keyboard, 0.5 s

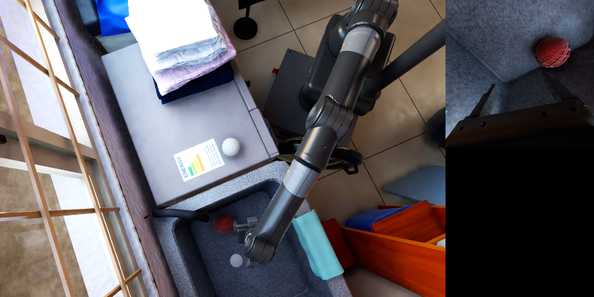R 98 1050 -72, -2 97 25, -99 1 -11, 96. Camera 1815, 0 98 18, 100 0 0

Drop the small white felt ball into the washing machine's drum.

> a6 r61 w4 i4 q14 j1 x6
